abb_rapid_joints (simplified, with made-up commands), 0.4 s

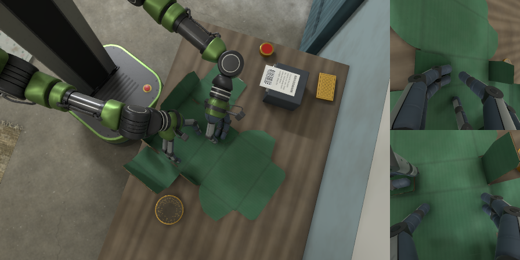R joints -19 5 87 32 -55 88, 595 -28 21, 54 -6 -84, -3 -100 5, 98, tips 0 -58 145, 12 56 147, -12 59 145. L joints -1 18 66 72 -70 67, 657 52 41, 41 -43 -80, -3 -89 46, 13, tips 0 15 145, 12 -14 146, -12 -15 147. Torso joints 664. Base. Camera 710 -117 929, -14 15 -98, 78 63 -1
T_ROB_R: MoveAbsJ [-18.9,5.1,87.1,31.5,-54.9,87.8], v10, fine, tool0;
T_ROB_R: g_MoveTo 98.2;
T_ROB_R: Set_thumb [0.0,-57.6,144.8];
T_ROB_R: Set_index [11.5,56.1,146.9];
T_ROB_R: Set_middle [-11.5,59.2,145.4];
T_ROB_L: MoveAbsJ [-1.2,18.0,66.0,72.1,-69.9,67.0], v10, fine, tool0;
T_ROB_L: g_MoveTo 12.8;
T_ROB_L: Set_thumb [0.0,15.4,145.3];
T_ROB_L: Set_index [11.5,-14.3,146.4];
T_ROB_L: Set_middle [-11.5,-14.7,146.6];
Set_torso [663.9];
Set_base [0.0,0.0,0.0];

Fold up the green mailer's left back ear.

T_ROB_R: MoveAbsJ [-18.9,5.5,85.0,31.2,-54.4,87.4], v30, fine, tool0;
T_ROB_R: g_MoveTo 97.2;
T_ROB_R: Set_thumb [0.0,-57.8,145.2];
T_ROB_R: Set_index [11.5,56.5,146.8];
T_ROB_R: Set_middle [-11.5,56.8,146.4];
T_ROB_L: MoveAbsJ [-1.6,18.5,63.9,72.8,-69.0,65.5], v30, fine, tool0;
T_ROB_L: Set_thumb [0.0,15.2,145.5];
T_ROB_L: Set_index [11.5,-14.6,146.4];
T_ROB_L: Set_middle [-11.5,-14.4,146.6];
Set_torso [662.9];
Set_base [0.0,0.1,0.0];
